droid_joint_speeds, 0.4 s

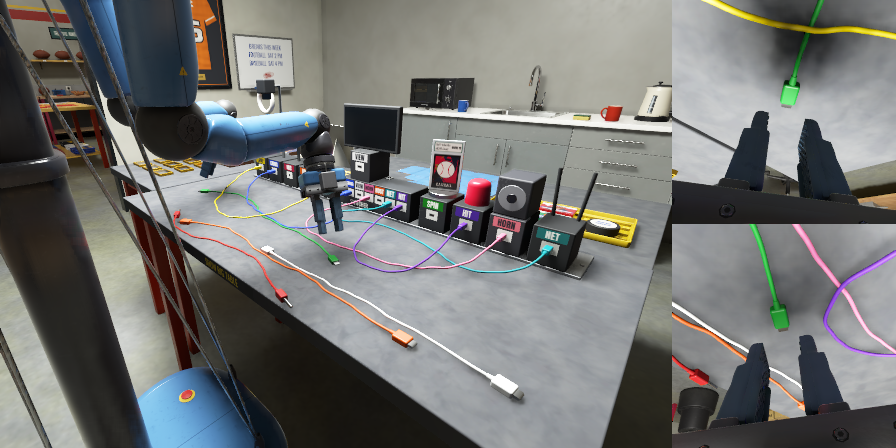R joints -8 -10 100 -22 -103 118, 334 -260 75, -16 -39 -91, 92 -38 0, 27. L joints 18 3 87 -23 -98 109, 378 403 73, -26 33 -91, -78 -62 0, 27. Torso joints 831. Base. Camera -150 -762 377, 65 65 -39, 70 -71 -1

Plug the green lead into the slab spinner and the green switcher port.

[0.00, -0.01, -0.11, 0.01, 0.11, 0.05, 0.71, 0.00, 0.00, -0.12, 0.01, 0.11, 0.04, 0.71, 0.000, 0.000, 0.001, 0.000]
